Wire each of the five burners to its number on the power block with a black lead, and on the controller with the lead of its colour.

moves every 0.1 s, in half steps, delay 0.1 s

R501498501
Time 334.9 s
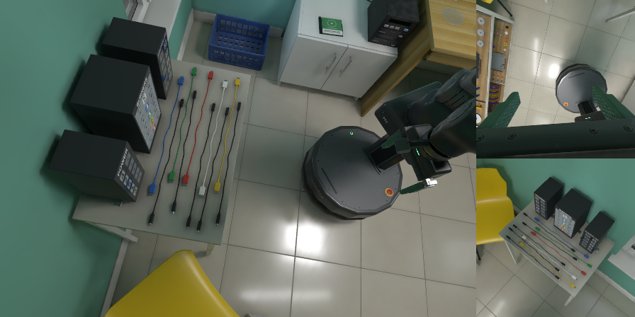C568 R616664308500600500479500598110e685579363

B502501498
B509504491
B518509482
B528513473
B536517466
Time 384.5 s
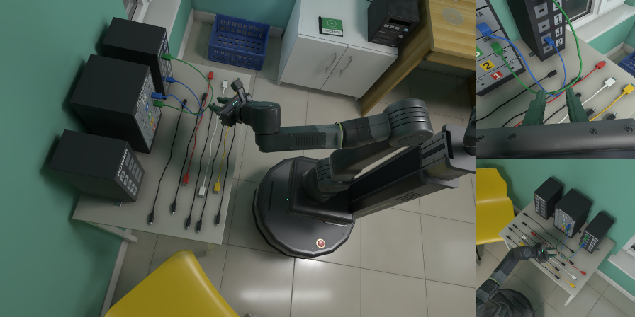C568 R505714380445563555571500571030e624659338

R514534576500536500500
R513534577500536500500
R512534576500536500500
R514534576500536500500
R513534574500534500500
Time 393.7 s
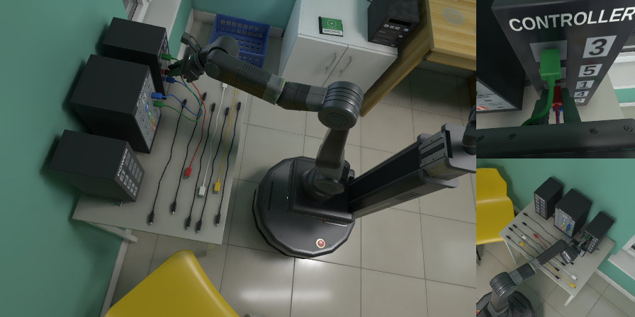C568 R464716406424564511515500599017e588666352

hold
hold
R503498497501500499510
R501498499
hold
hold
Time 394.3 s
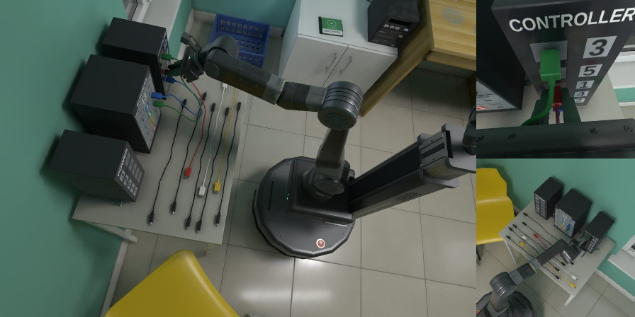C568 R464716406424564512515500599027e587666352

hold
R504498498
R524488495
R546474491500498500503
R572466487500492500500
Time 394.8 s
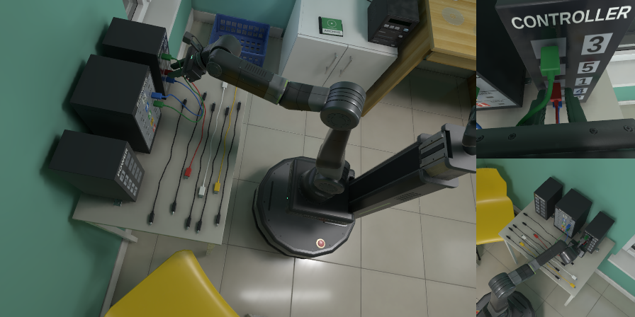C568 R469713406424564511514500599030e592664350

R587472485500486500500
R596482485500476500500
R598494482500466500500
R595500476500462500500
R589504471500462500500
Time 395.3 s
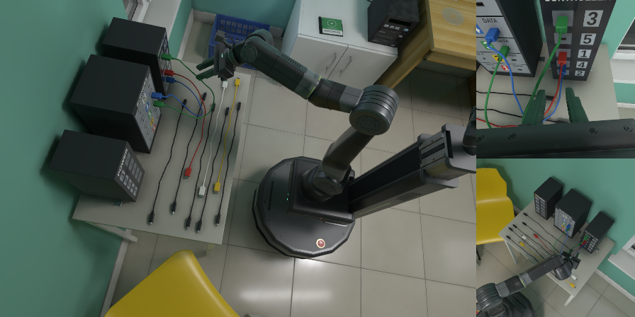C568 R494710401423564492490500600030e610660346

R571510459499462499500
R552514447500462497500
R528522431501462499500
R511526417500462500500
R496530407499462499500
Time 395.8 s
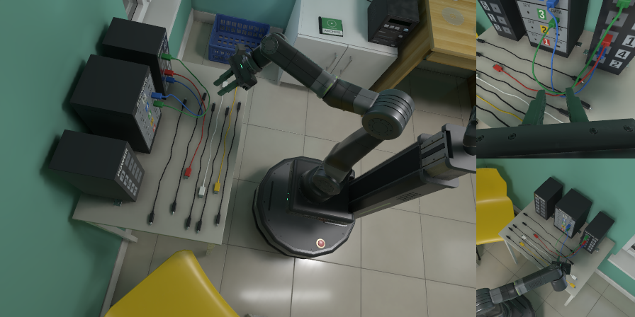C568 R505714385430564467457499590030e615659343

R489534403499462499500
R487534401500462500500
R487532401500462500500
R489534403500462500500
R489534403500464500500
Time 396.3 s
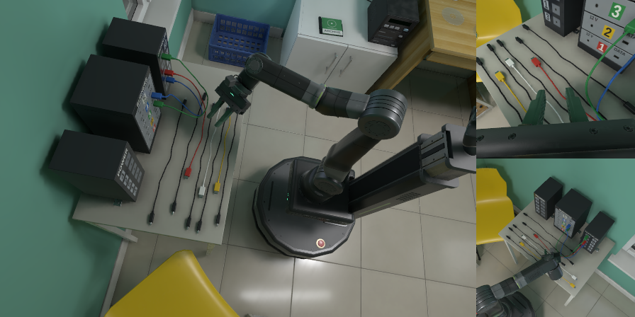C568 R502724358447564445428500569030e610660344

R488532404500464500500
R485532407500462500500
R477534419500462500500
R469534431499464499500
R454534450499466499500
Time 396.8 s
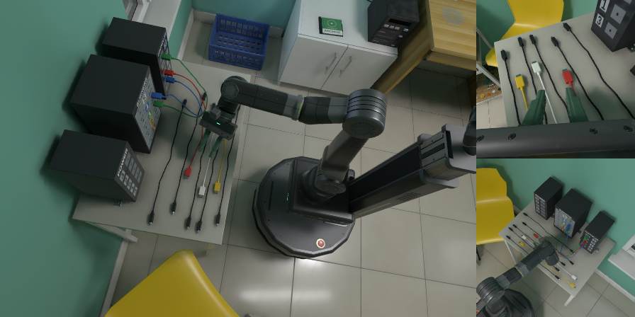C568 R496733335469564430408500540030e597662344

R445530468500468500500
R450524486500474500500
R463516496500484500500
R482506499
R497500500499498501500
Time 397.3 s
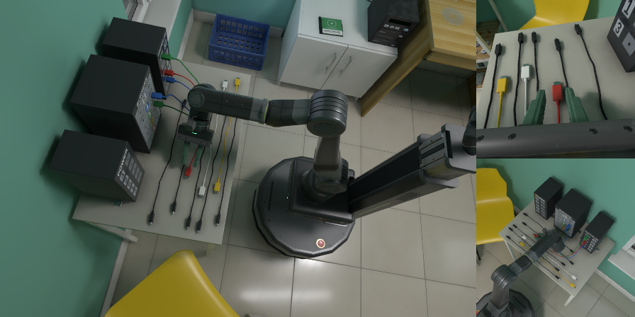C568 R485739331484565425402501521030e578669347

hold
hold
hold
R500508489501504501500
R499518477501506501500
R501524479500506500500
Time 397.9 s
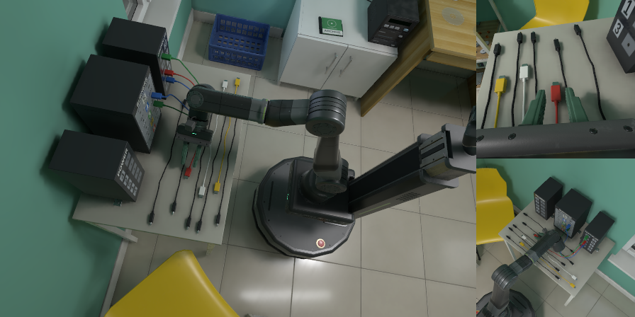C568 R485740329483564425403500522030e579669346

R500526489
R500522494
R501512499
hold
hold
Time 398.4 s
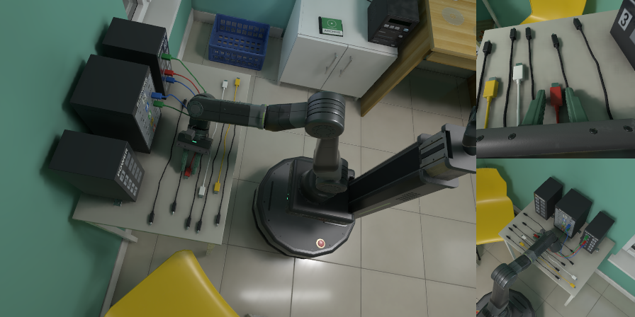C568 R484746327481564426403500524030e578669346

R501498499500500500470
hold
hold
hold
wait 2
R503480508500506500500
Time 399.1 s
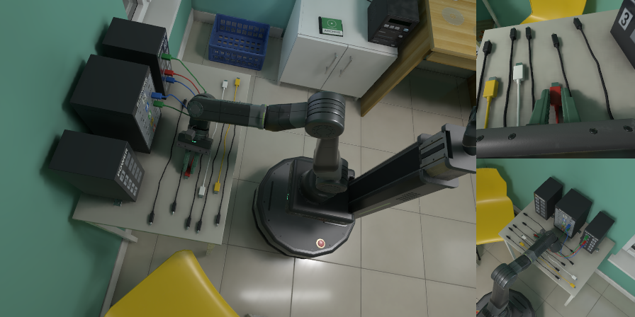C568 R484746327481564426403500524017e578669346

R505460515500512500500
R508456518501520501500
R509462517500528500500
R512474514500532500500
R512484514500534500500
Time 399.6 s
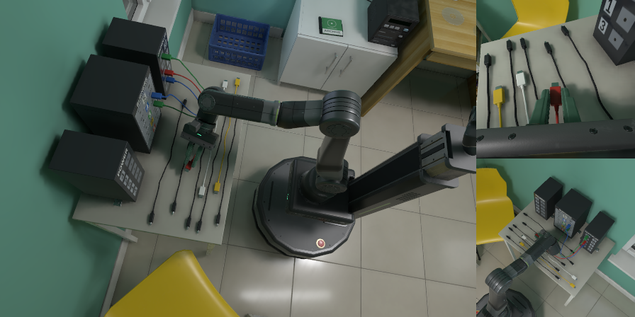C568 R486737331466564431410500544017e589664344

R508490518500536500500
R500492524501536501500
R493496529501536501500
R489498533500536500500
R483498539500536500500
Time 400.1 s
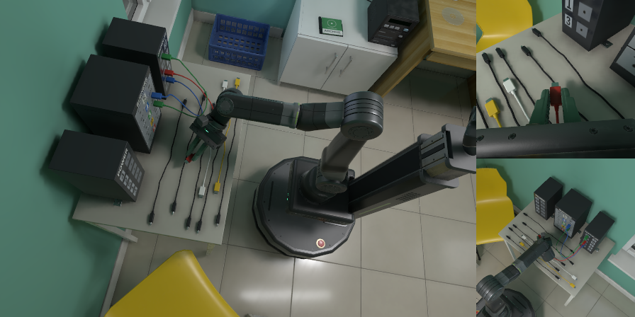C568 R485735338445564446430500572017e600661342

R480498542500536500500
R479500540500536500500
R479502540500536500500
R480502542501536501500
R482500543501536501500
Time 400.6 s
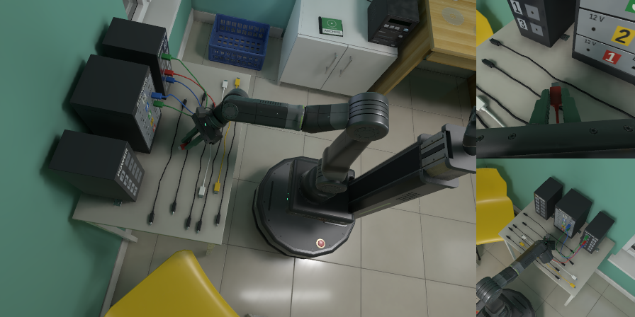C568 R479736349430564468458500591017e602661341

R482500543500536500500
R479500540500536500500
R473500535500536500500
R470500530500536500500
R463500523501536501500
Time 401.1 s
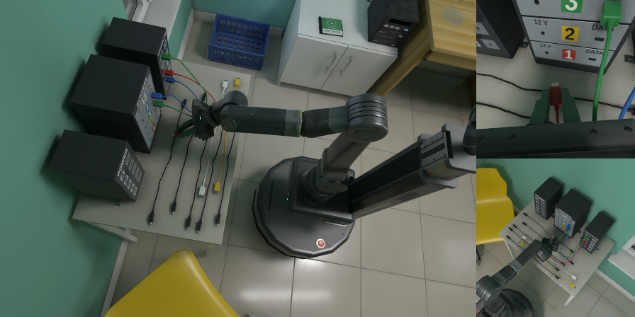C568 R473736360424565492490500600017e600661340

R458498519501536501500
R463498520500530500500
R471498528499524501500
R487498537500514503500
R497498541
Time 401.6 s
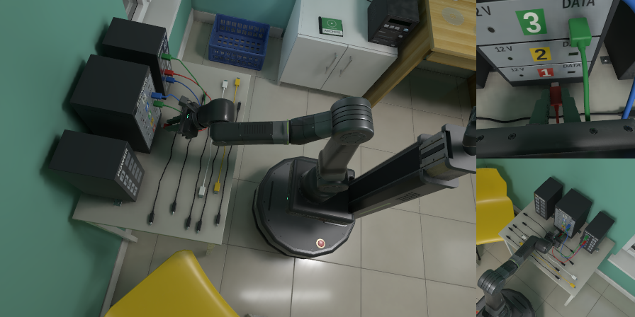C568 R464736367424564511514500599017e592663339

R494498536
R490498523
R492500512
hold
hold
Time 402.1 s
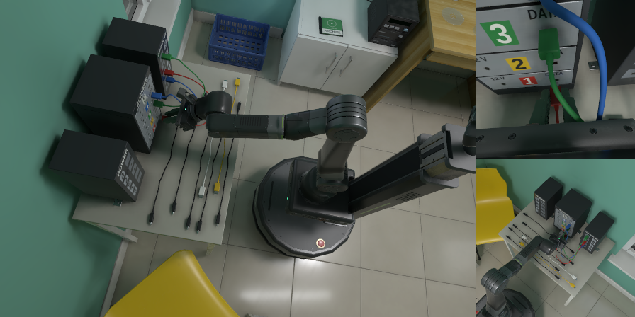C568 R462736372424564512515500599017e589664341

hold
R494498500
R486498503
R482500502
R482502502500500503500
R478504504
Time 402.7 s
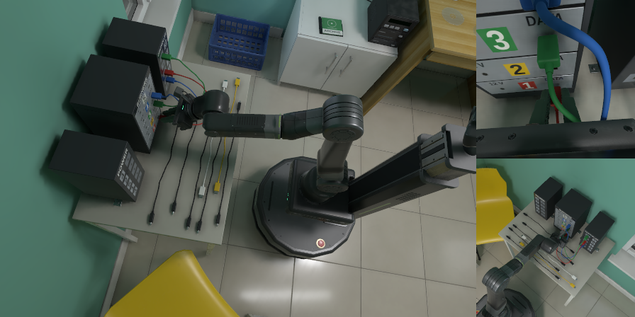C568 R460736373424564512515500599017e587665341

R475504504502500504500
R478504504
R482504502
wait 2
R489502500500500503500
R494500500500500500500
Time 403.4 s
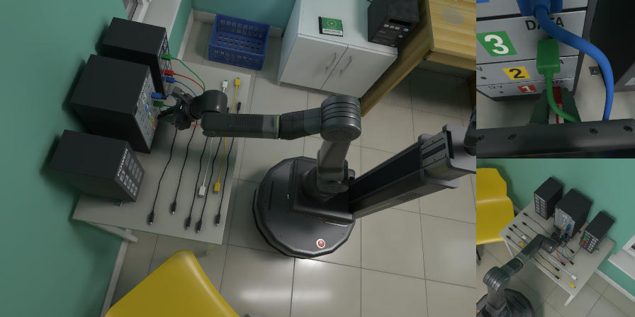C568 R458736373424564512515500599017e585666341

R501498499
R507496498500500500500
hold
R507496498
hold
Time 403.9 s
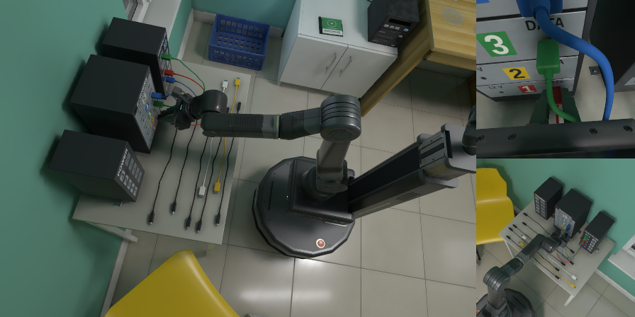C568 R458736373424564512515500599017e586665341

hold
R504496498499500499510
R501496499
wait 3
R504498501
R521488498
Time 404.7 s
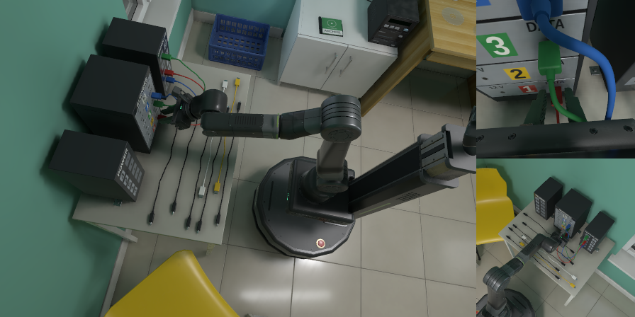C568 R459736373424564511515500599027e586665341

R544476494500502500503
R566470490500508500500
R577472490500514500500
R577482490501524501500
R575494490501532501500
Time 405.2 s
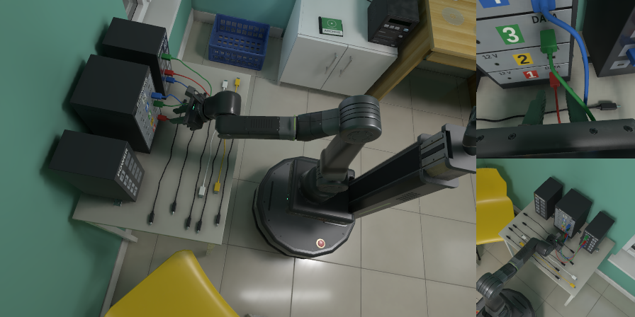C568 R473730371425564518523500597030e603661339

R572498490501534501500
R570498491499536501500
R569500496499536501500
R568500500501536501500
R565502509501536501500
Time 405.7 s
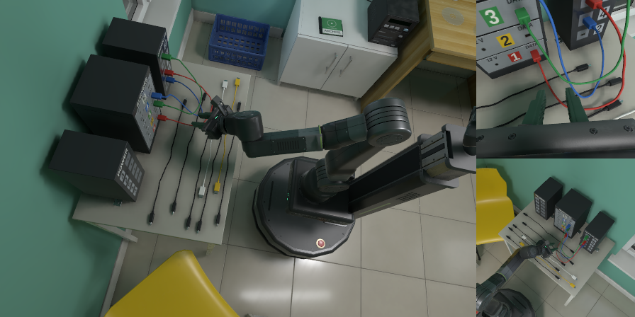C568 R493729369434563541553500585030e616659337

R560502517500536500500
R555502529500536500500
R548502539501536501500
R544506549501536501500
R541506556500536500500
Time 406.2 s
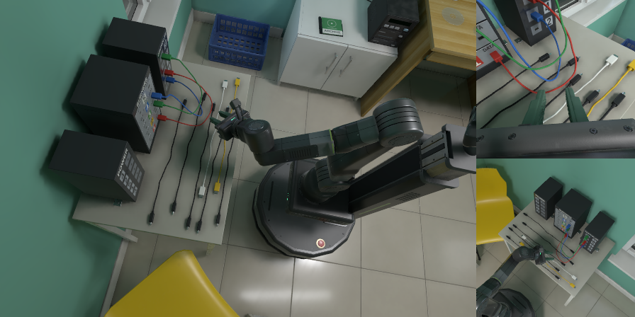C568 R508730376451562561578500562030e620659337

R539506561500536500500
R538506562500536500500
R538506562503536500500
R535506562503536500500
R532508562501534501500
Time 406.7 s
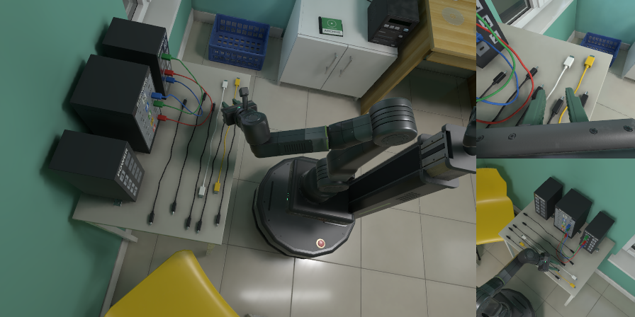C568 R518732393474561575594500533030e615659338

R529510562501534501500
R524514563501536499500
R518516563501536499500
R511518562503534500500
R506518555503530500500
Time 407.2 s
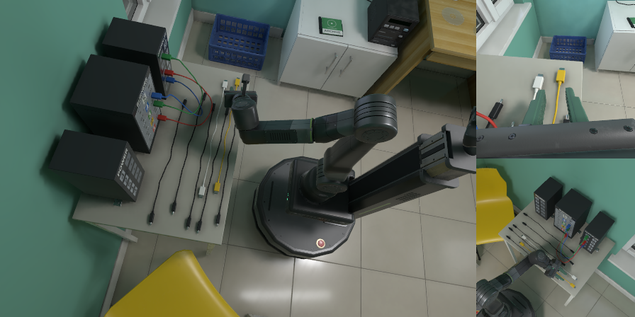C568 R525736410500561580600500500030e602661342

R503514541500524500500
R503508527500516500500
R501504514
hold
hold
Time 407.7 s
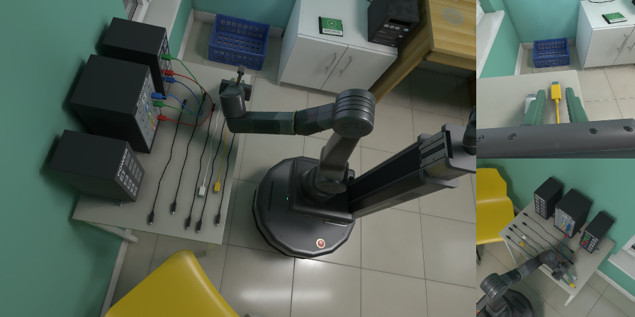C568 R525739419513560579599500484030e594663345

hold
R503508511501502501500
R505520521501504501500
R505526521
R503526511500502500500
R502520504
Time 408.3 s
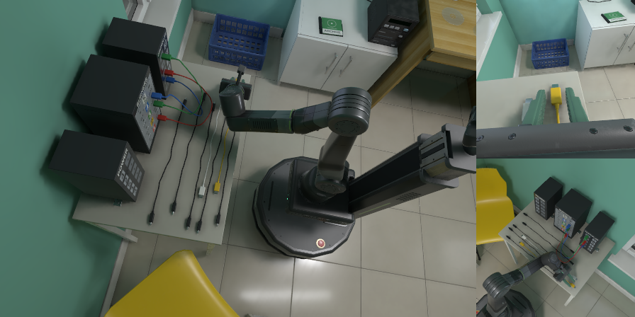C568 R526743423514560579598500483030e591664347

R500512500
R501504499
hold
hold
R500500500500500500470
hold
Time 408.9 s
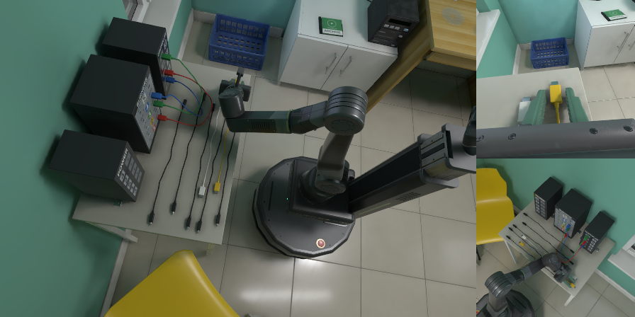C568 R526746423514560579598500482030e590664347

R503498500
hold
hold
hold
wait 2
R499478499500492500500
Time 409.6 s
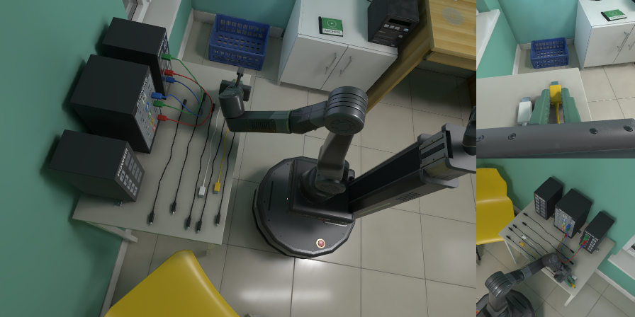C568 R526746423514560579598500482017e590664347

R496458499500484500500
R487458499501478501500
R476470500501472501500
R466484499500468500500
R459492497500464500500
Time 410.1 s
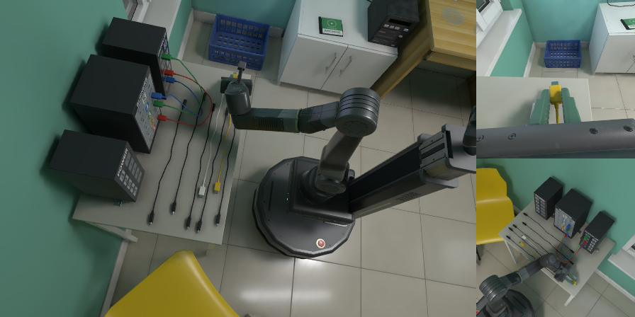C568 R521737423497560580600500504017e598662345

R455496496500462500500
R456498495500462500500
R456498495500462500500
R456496495500462500500
R456496495500462500500
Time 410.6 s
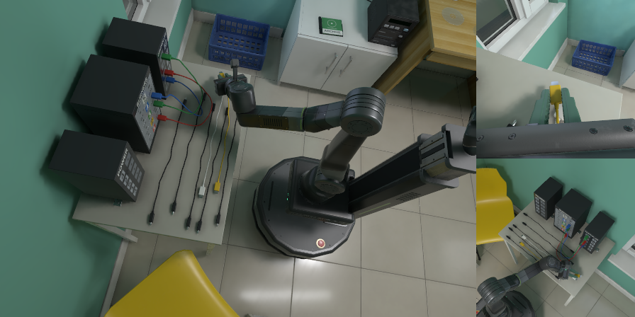C568 R508737422469560574592499539017e600661346

R457496493499462501500
R457496493499464501500
R457496493500464500500
R457496493500462500500
R459496492501462501500
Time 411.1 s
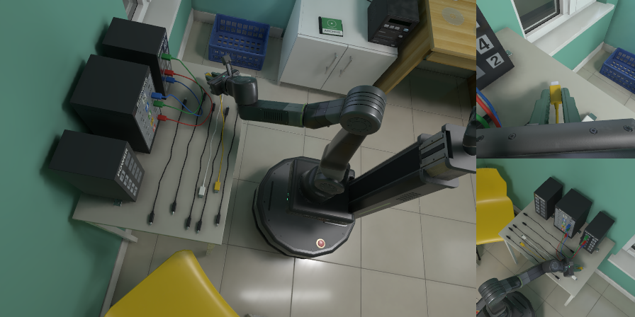C568 R496736420445560558573500568017e600662347

R459496492500462500500
R460498493499464499500
R460498493500464500500
R460498493500466500500
R459498495500464500500
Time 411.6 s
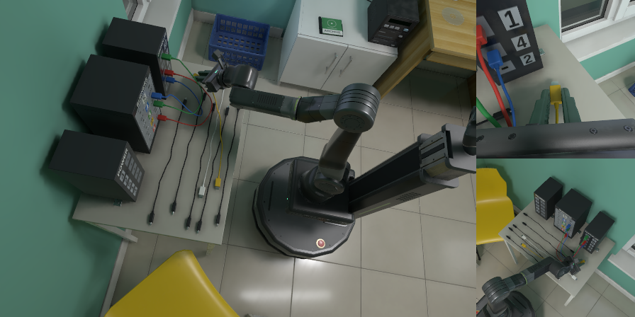C568 R485736419429560537546500589017e596663349

R456500492501462499500
R456498489500464500500
R459498489500466500500
R468498479500474500500
R477498463500486500500
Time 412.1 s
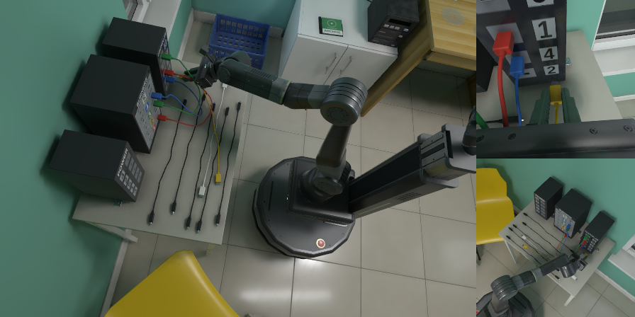C568 R473736416421560514517500598017e589666355

R485498454
R491498454
R487498464
R482498475
R488498486
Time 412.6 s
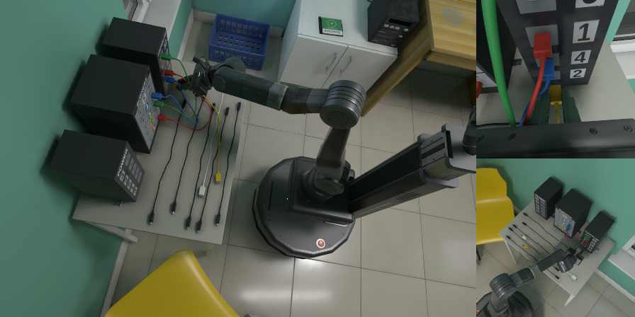C568 R469736406421560512515500599017e588666352

R497498494
R500498497
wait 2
R493498502
R485498502
R482502502500498503500
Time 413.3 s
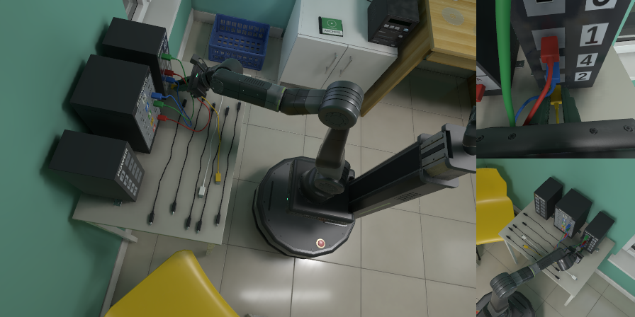C568 R467736406421560512515500599017e586666353

R480504504500500506500
R476504502
R473504503500500503500
hold
hold
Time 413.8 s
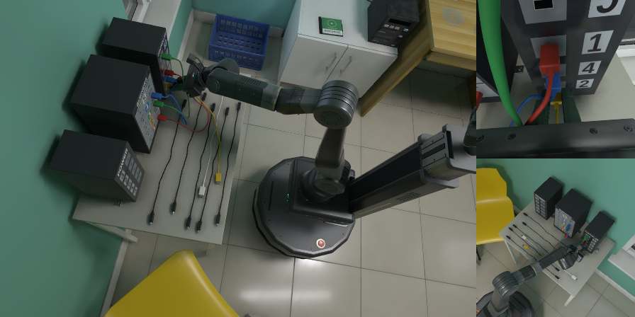C568 R464736406420558512515500599017e584667353

hold
R489502500500500500500
R496500502
R501498499500500500500
R507496498
R507496498500500497500
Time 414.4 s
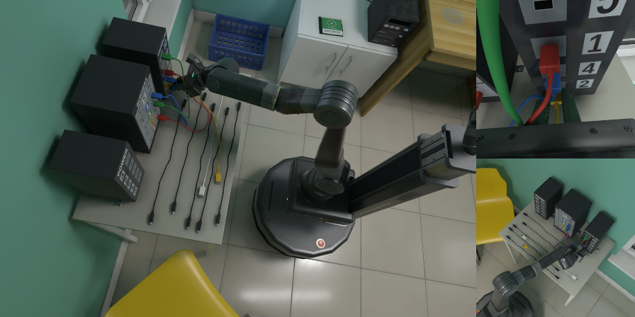C568 R464736406420559512515500599017e585667353

hold
hold
R504496498500500500510
R501498499500500500509
hold
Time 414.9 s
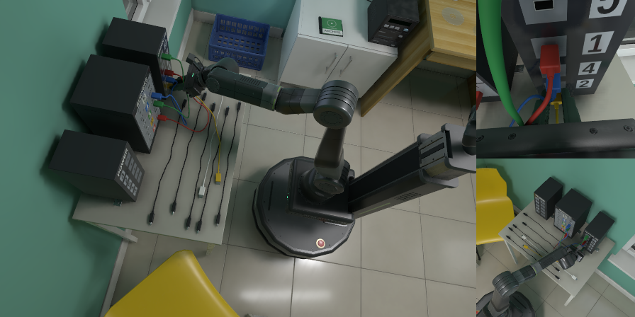C568 R464736406420559512515500599017e585667353

hold
hold
R504496498
R524492495
R549484491500500500506
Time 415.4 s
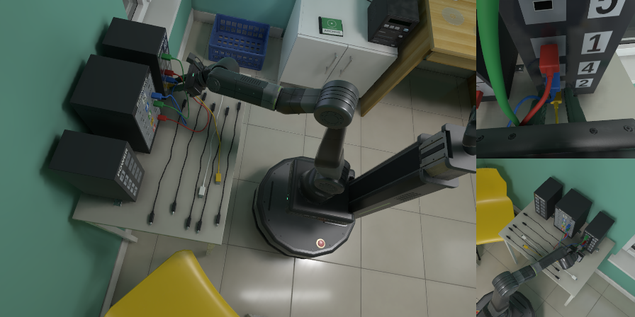C568 R466736406421560512514500599026e587666353

R573478489500496500500
R587480488500490500500
R589488486500480497500
R584496485500470497500
R581498483499462499500
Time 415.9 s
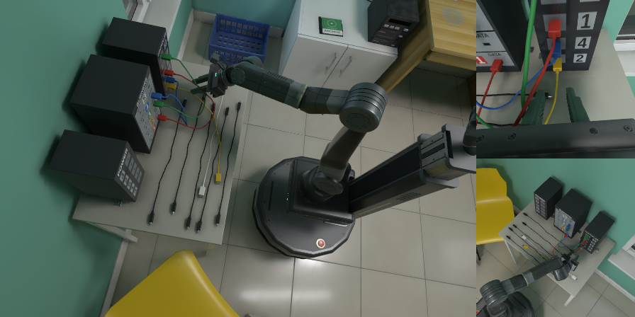C568 R488732403420560500500500600032e604661349

R578498480500460500500
R568498473500462500500
R558500464500462497500
R548502451500462497500
R539502443500462500500
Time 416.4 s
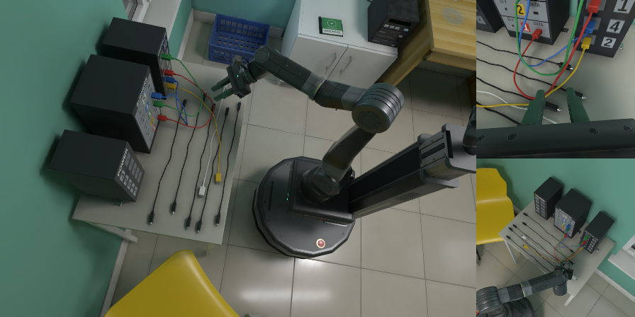C568 R505732394425560473466500594032e610660348

R528502434500460500500
R518502427500460497500
R512502419500462497500
R509502416501462499500
R511500417500462500500
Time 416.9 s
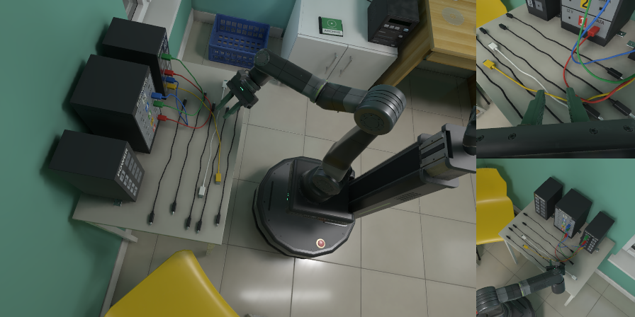C568 R510732374440561448434500576032e611660346

R511500417500462500500
R511502417500464500500
R509502419501464499500
R508504420501462499500
R507506422500462500500
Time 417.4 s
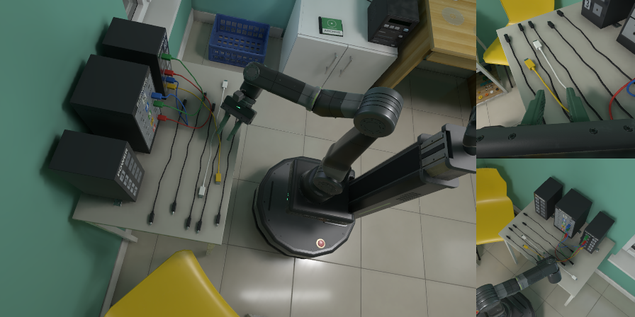C568 R513733351462562432412500548032e608660345

R504510422499462499500
R498512422500462500500
R491518427500464500500
R489520435500468500500
R490516452500476500500
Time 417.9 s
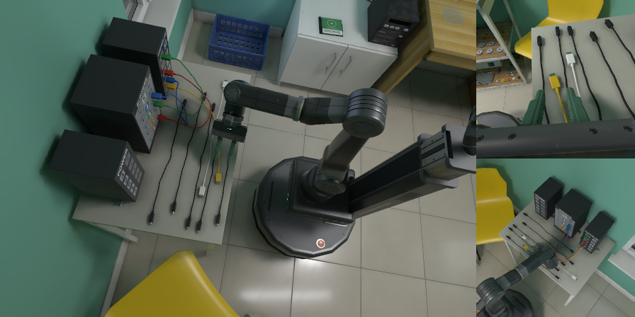C568 R512737331488562423401500516032e599662344

R492510468500484500500
R496504483500492500500
hold
hold
R501500501
R501502499
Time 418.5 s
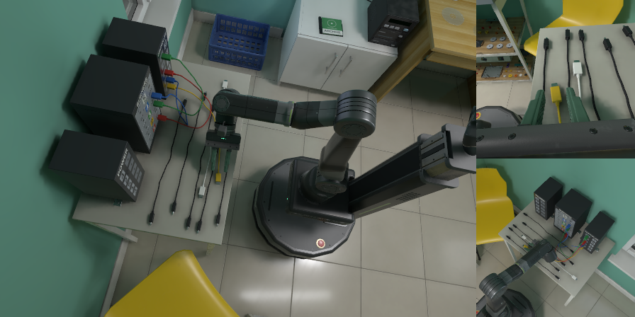C568 R510739327493562422400500508032e595663344

R500510489
R499520480
R502528483500502500500
R502528489
R501520496
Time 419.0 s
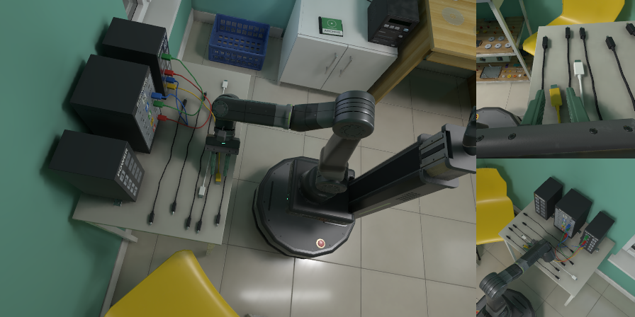C568 R510744324493562422400500509032e594663343

R501512499
hold
hold
R501500501500500500468
hold
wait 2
